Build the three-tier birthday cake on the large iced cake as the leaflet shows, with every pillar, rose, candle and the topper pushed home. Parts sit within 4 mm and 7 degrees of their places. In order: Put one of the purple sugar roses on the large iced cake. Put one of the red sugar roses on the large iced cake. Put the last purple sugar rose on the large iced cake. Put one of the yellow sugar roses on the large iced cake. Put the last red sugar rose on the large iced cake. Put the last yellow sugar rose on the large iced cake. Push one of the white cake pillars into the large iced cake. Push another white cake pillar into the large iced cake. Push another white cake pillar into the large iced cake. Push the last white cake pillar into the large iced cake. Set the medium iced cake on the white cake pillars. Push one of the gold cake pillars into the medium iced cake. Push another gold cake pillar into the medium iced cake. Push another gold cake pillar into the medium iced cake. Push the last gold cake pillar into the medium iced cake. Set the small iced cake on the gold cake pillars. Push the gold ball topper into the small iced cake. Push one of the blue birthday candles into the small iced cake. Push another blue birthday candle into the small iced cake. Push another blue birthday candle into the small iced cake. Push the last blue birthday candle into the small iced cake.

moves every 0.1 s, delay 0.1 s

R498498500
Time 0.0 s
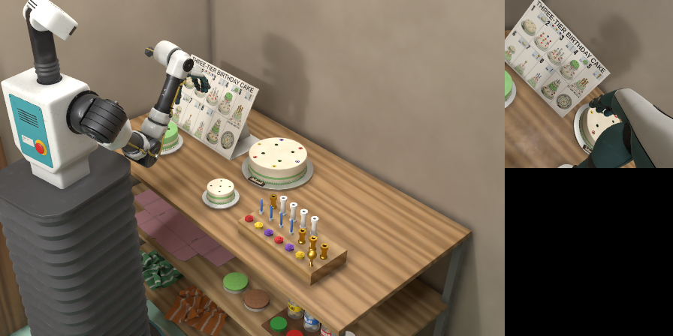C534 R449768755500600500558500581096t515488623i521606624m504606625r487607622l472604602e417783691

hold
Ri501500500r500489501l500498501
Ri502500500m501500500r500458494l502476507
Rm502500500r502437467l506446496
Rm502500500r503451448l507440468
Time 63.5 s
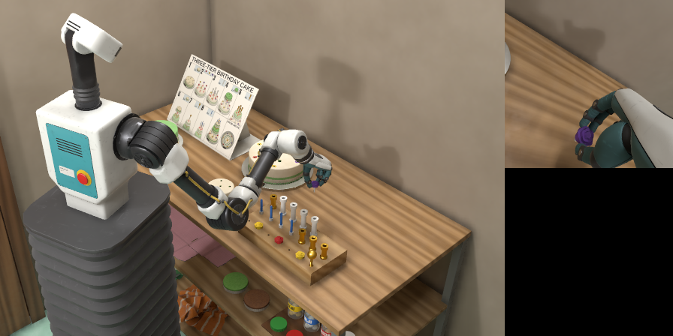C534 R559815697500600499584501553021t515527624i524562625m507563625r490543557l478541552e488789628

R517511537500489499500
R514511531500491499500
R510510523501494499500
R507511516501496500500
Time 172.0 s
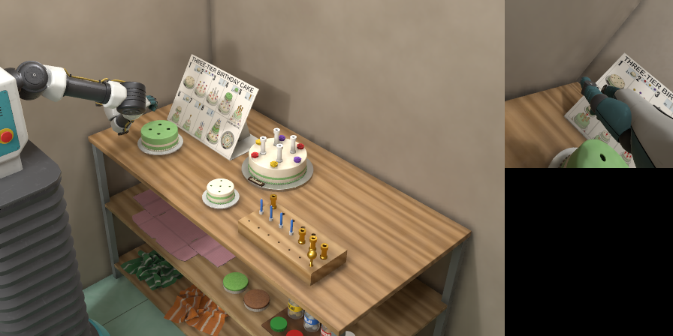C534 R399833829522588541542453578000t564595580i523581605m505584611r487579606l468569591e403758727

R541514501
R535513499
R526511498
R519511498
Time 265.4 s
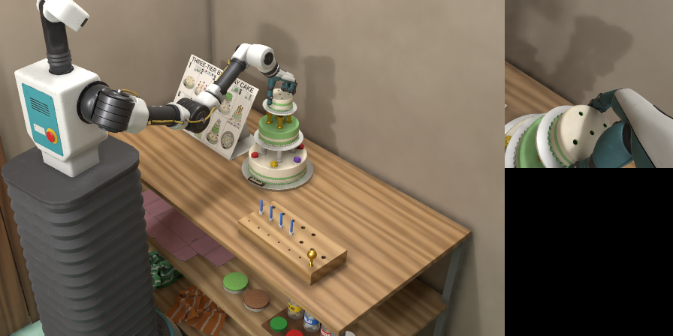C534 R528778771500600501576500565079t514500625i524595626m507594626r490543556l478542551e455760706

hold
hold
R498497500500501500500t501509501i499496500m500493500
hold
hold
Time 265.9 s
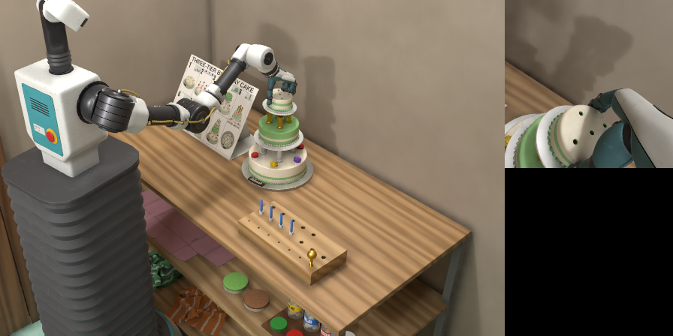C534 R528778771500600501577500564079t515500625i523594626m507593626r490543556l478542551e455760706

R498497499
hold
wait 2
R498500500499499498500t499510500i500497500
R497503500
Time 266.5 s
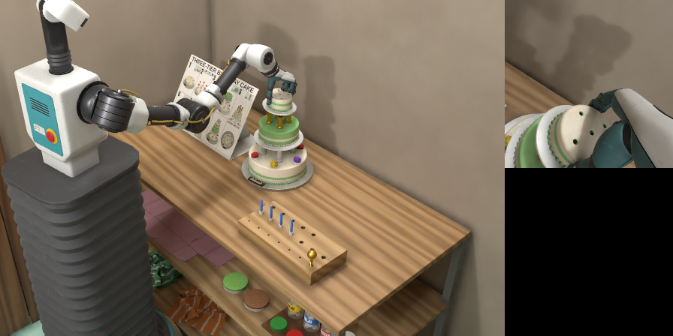C534 R528778771500600501577500564078t515500625i523594626m507593626r490543556l478542551e455760706

R497506500499499498500
R498505499
R498505499
R498504499
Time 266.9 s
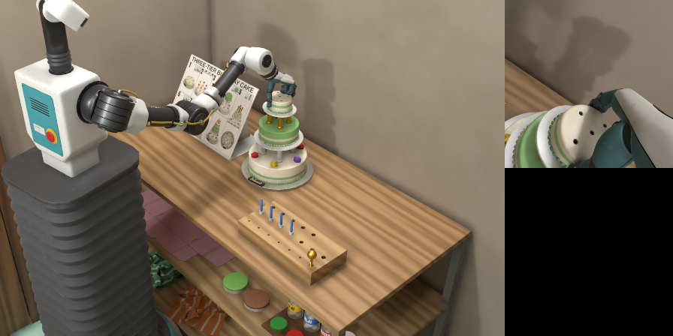C534 R528781771502600500576499565078t515501625i523594625m507593626r490543556l478542551e454762705

R498504499
R499503500
hold
hold
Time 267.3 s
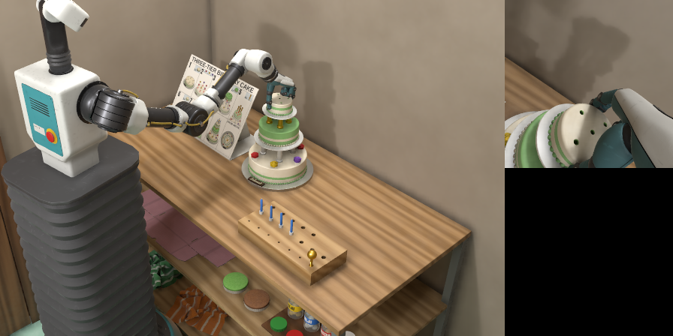C534 R528783771502600499576499565079t514500624i524594625m507593626r490543556l478542551e453763705

hold
R498498500
hold
Rt500507501i500497501m500495500
Rt500501500i500499500m500499500
Rt500499500i500501500m500501500
Rt500498500i499503500m500503500
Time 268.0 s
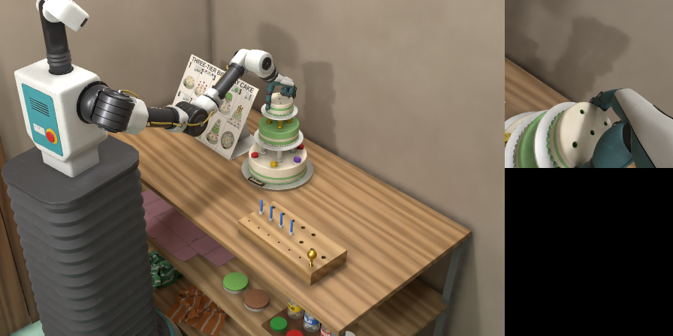C534 R528783771502600499576499565090t515494623i525599625m506599626r490543556l478542551e453763705

R499496499t500492499i499508499m501508500r500499502l500499501
R499490499t501492499i499507499m501509500r500500504l501498505
R499484499t501494498m500506499r500499504l500499503
R498478500t500499500m500501499l501498503
R498477500t500502501i500499501r501497504l501498503
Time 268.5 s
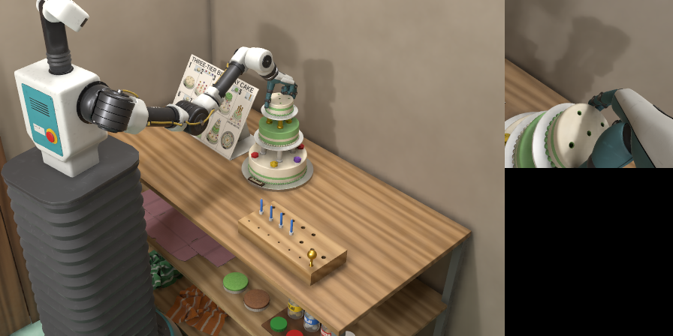C534 R528779771502600500576499565096t515485622i524607624m506607625r490542560l478540555e454761706

R498477500t500503501
R498483500r500499504
R498491500l500500502
hold
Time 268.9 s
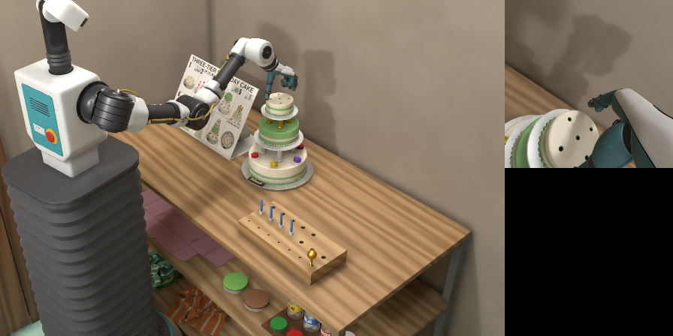C534 R528772771502600500576499565096t515488623i524605625m506606625r490540564l479538557e455758707

Rr500500501
Rl500501501
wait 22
R500498489499503500500t500506501i500497500m500496500
R502499476499507500500t500517501i500488500m500487500
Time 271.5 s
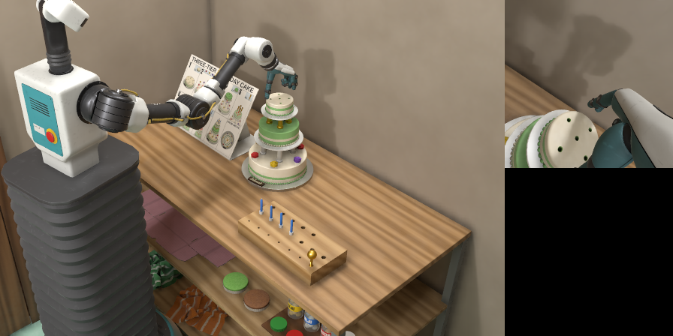C534 R528772771502600499576499565096t515488623i524604625m506606625r490540566l478539560e455758707

R504503463498511500500t500517501m500487500
R504507456498513500500t500514500i500493499m500487500
R506511450498515500500t500514500i500490499m500488500
R506514446498517501500t500508500i500488500m500488500
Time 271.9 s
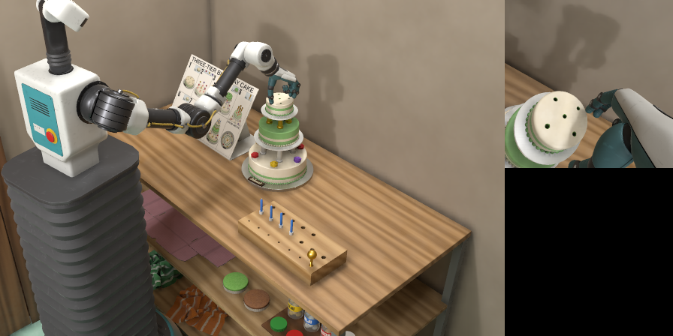C534 R530774756502600497585500552068t515508624i523591625m506590625r490540566l478539560e456767699

R507515444497517501500t500507500i500488500m500489500
R507515445497517500500i500495500m500495500
R507516445497517500500t500499500i501500500m500500501
R506516445497517501500t500504500i500498500m500499500r500501499l501500499
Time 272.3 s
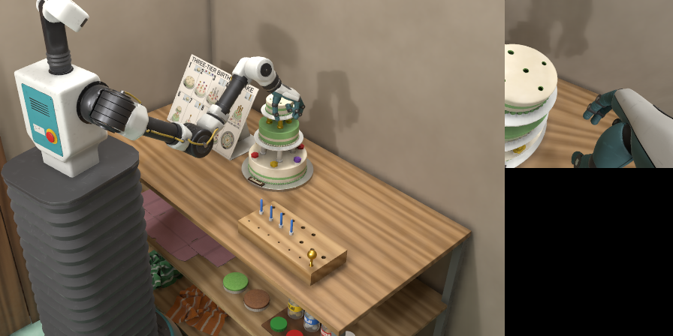C534 R534781734501600494595501531048t515516624i523579625m506579625r490540566l478539560e459777686

R507516445497516501500t500501500m500498500r500501500l501500500
R507517445497516500500t500503500m500497499
R507517446497516500500t500499500i501500500m500499500r500500501
R507517445498517500500i500499500
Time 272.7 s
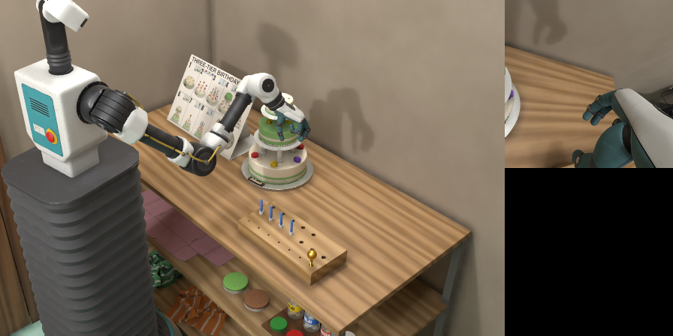C534 R538789711498600490600503508044t515518624i524577625m506577625r490541566l479539560e462783669

R507517446498517500500t500499500
R506518446497517501500
R507518445497517501500
R507517445497516500500
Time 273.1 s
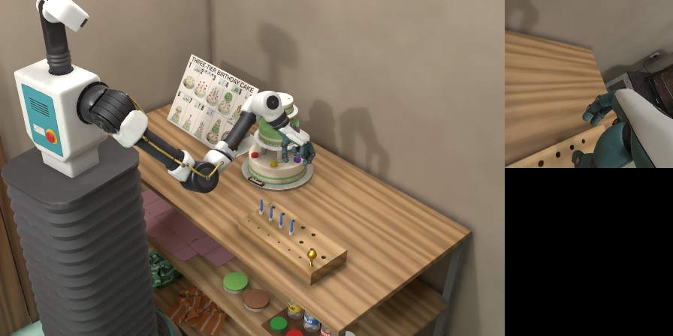C534 R541796690495599488599504485045t515517624i524576625m506577625r490540566l479539560e465784650

R507518445497516500500
R506518446498516500500
R507519446498517500500
R507519446498517500500
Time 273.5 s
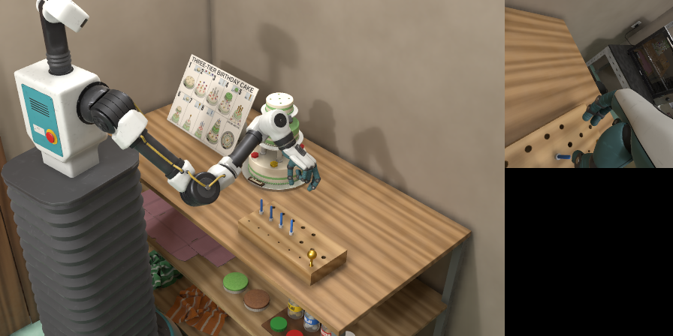C534 R545804668492599487593503463045t515517624i524576625m506577625r490540566l479539560e467780631

R507519446497516500500
R507519447497516500500
R507519450498516500500
R506519452498515500500
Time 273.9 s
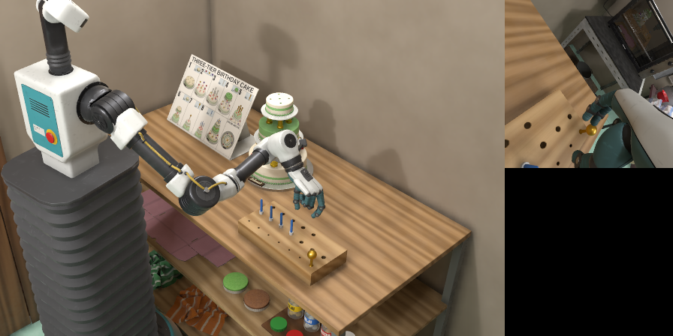C534 R548812649489598486583502445045t515517624i524576625m506577625r490540566l479539560e468775620

R505517458498513500500
R504515465498511500500
R503514473498508500500
R502512480499506500500
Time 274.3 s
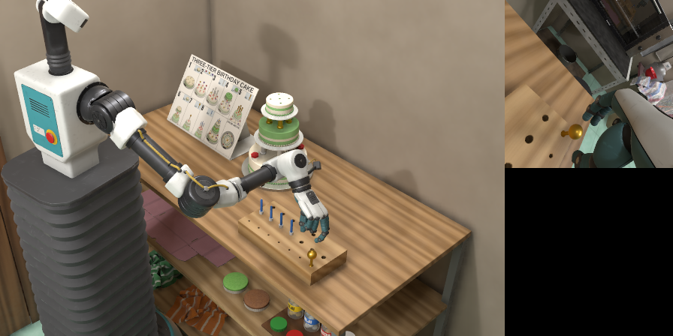C534 R551820630485598486570500429045t515517624i524576625m506577625r490540566l479539560e468771614

R500507490
hold
hold
hold
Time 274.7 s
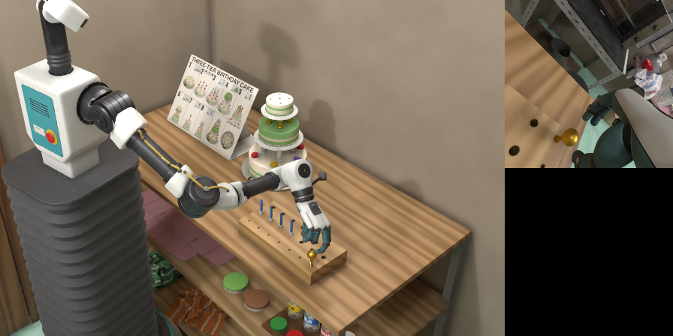C534 R551823626485598486568500426045t515517624i524576625m506577625r490540566l479539560e468771614

R499498500
R499500500t500505500i500495500m500495500
R500510500
R500521500i500495500m500495500
R499524501t500504500i500495500m500495500
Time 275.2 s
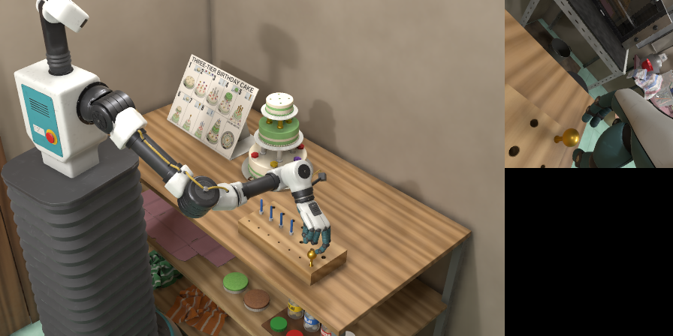C534 R552826626485598486568500426037t515521624i524572625m506573625r490540566l479539560e467774617

R498518501i500495500m500495500
R499508501t500504500i500495500m500495500
Rt499504500i500495500m500495500
R499498500t499504500i500495500m500495500
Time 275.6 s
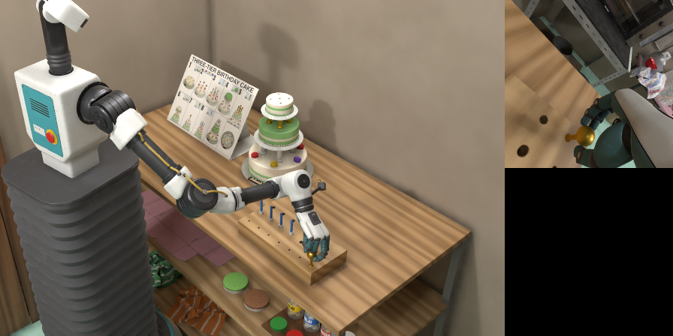C534 R552833626485598486568500426027t516524624i524566625m506567625r490540566l479539560e466777620

Rt500499500i500495500m500499500
Rt501504499i500499499m500499499
Rt501510498i499498499m500497498r500500498l500500498
Rt501512498i499498499m500496499r500500497
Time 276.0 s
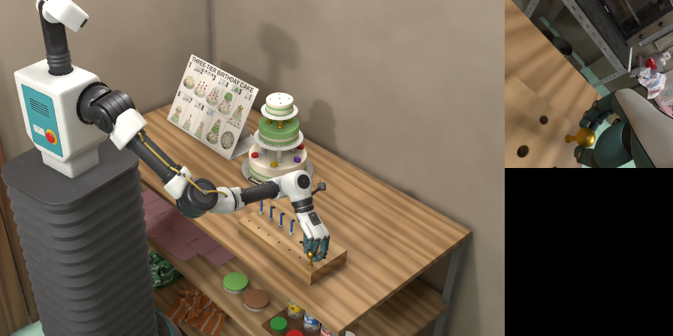C534 R552833626485598486568500426025t515524625i524563626m506565625r490540566l479539560e466777620

R499493500t501508498m500497499r500500497l501500497
R499485500i500496499m500495499r500500497
R499473501r500500497l501500497
R499463502r500500497
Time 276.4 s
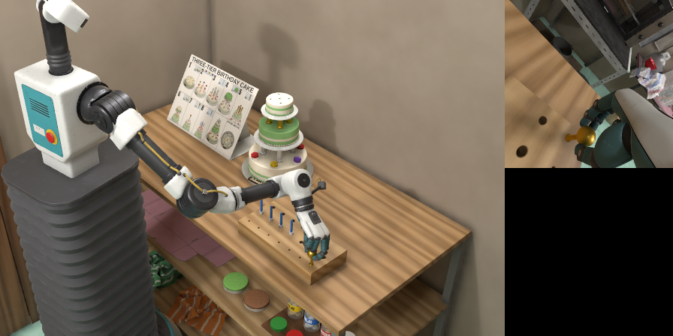C534 R552830626485598486568500426023t515526624i524564625m506565626r490540562l480539556e467774617

R500454506500498500500
R501448512500495500500t500509498r500500497l500500498
R503446521500492500500i499496499l500500498
R504447528500489501500t500510498m500495498
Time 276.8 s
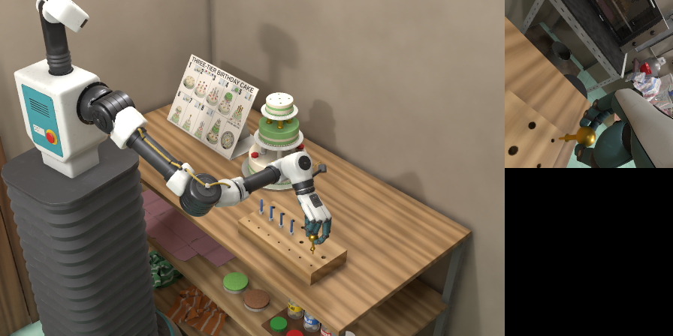C534 R552812629486598485571500430023t515526624i524563625m506565626r491540559l479539554e471764611

R505451535500487501500t501510498i499495499r499501498l500501499
R506454541500485500500l500501499
R506460545500483500500t501511498
R505463548500481500500i499495498r500502499l500501499
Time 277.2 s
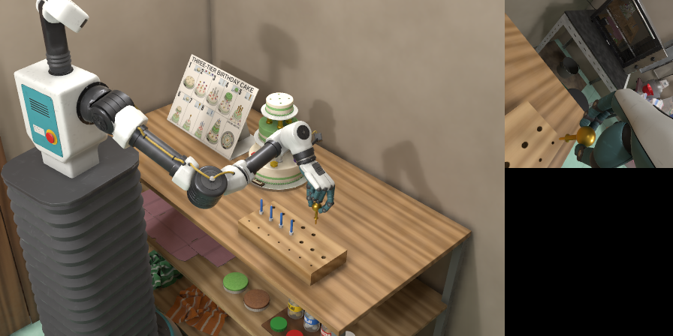C534 R555793643488598483583500444023t515526624i524563626m506565626r490541557l479540552e475766622

R504467550500480500500
R503470551500480500500m499494497l500501499
R502473552500480500500r500501499
R500475551500480500500
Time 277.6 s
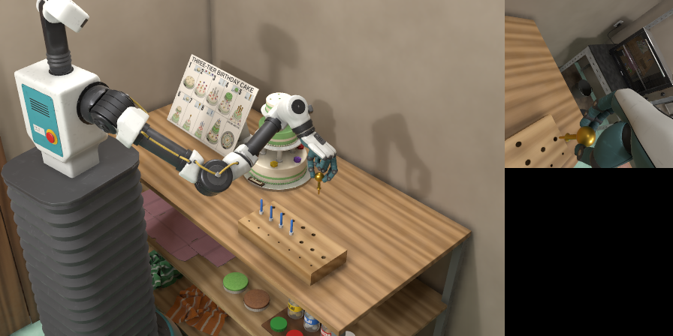C534 R557781663493598480595500469023t515526624i524563625m506564625r490542556l478542551e477770642

R498477550500480500500
R497479549500480499500
R496481549500480499500
R495482549500479500500
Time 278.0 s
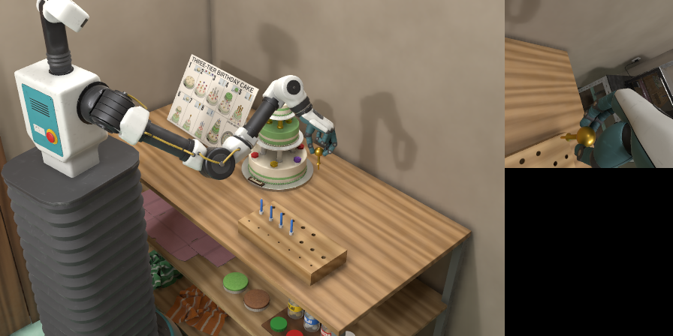C534 R557772683499598479600500496023t515526624i524563625m506564625r490543555l478542551e477769659

R493484549500479500500
R492485549500480500500t501512497m500495499
R490486548501480500500
R489486548501480500500
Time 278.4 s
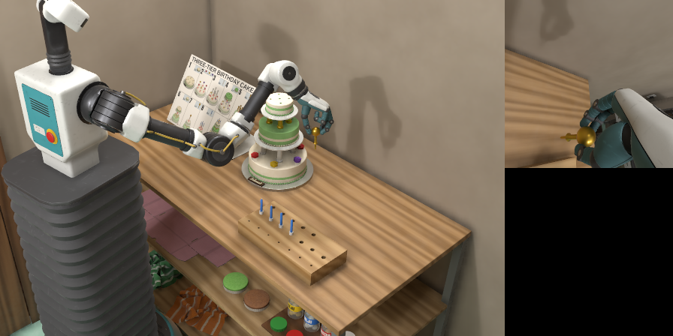C534 R554767703505598479597501524023t515526624i524563625m506564625r490543555l478542551e475766674

R487488548501480500500
R486488548500480499500
R485489547500480499500
R484489547500480500500
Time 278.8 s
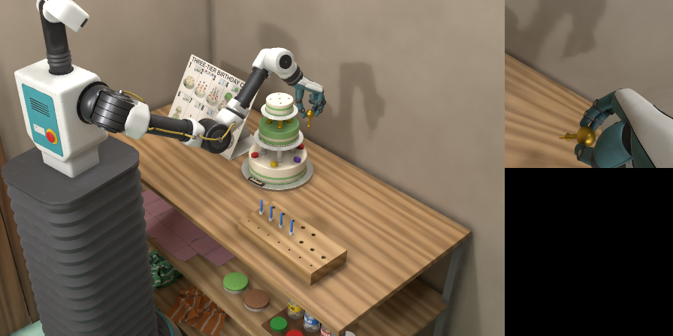C534 R551763720509598481588500547023t515526624i524563625m506565625r490543555l478542551e472763683

R482491546501480500500
R481492547501479500500
R479493546501480500500
R478493546500480500500
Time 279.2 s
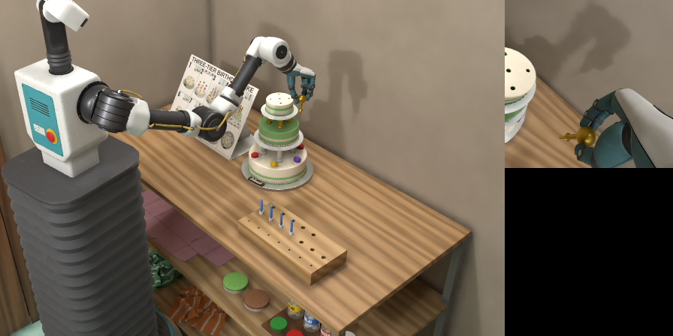C534 R543759742515598486569500573023t515526624i524563625m506565625r490543555l478542551e467757696

R477494546500480500500
R477495545501480500500
R478497540501482500500
R479499534501485500500
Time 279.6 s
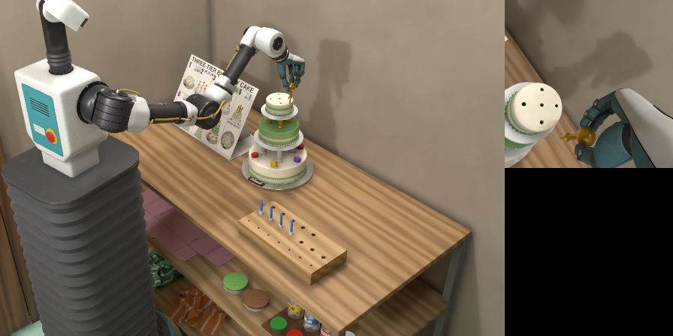C534 R536758758518598489549501587023t515526624i524563625m506565625r490543555l478542551e464753702

R482500528500488500500
R486503521500490500500t500511497
R491502513500494500500
R495501505501497500500
